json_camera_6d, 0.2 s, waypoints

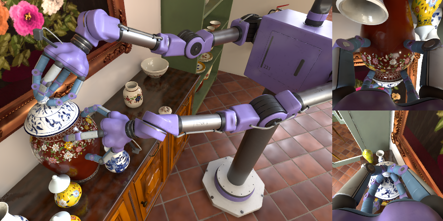R -373 -45 592, -58 81 -6, -25 -11 96, 15, tips 0 -11 178, 8 0 178, 1 24 178, -29 0 178. L -279 89 694, -91 16 38, 14 99 -8, 127, tips 0 71 179, 75 0 179, 0 -75 179, -77 1 179. Camera 1701, 0 -72 -69
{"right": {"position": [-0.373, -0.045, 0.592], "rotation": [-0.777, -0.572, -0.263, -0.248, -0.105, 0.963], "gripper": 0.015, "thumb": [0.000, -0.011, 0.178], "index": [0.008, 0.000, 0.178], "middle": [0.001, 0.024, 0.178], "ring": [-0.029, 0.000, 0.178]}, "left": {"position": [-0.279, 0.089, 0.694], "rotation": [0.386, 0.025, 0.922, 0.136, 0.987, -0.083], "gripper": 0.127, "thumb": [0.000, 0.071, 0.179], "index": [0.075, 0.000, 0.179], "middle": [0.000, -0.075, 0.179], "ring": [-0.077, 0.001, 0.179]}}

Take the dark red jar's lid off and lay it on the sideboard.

{"right": {"position": [-0.373, -0.050, 0.586], "rotation": [-0.777, -0.573, -0.262, -0.248, -0.105, 0.963], "gripper": 0.000, "thumb": [0.000, 0.013, 0.161], "index": [-0.025, 0.000, 0.151], "middle": [-0.001, -0.011, 0.155], "ring": [0.006, 0.000, 0.156]}, "left": {"position": [-0.280, 0.089, 0.695], "rotation": [0.386, 0.025, 0.922, 0.137, 0.987, -0.084], "gripper": 0.112, "thumb": [0.000, 0.070, 0.178], "index": [0.071, -0.001, 0.179], "middle": [0.000, -0.072, 0.179], "ring": [-0.074, 0.000, 0.179]}}
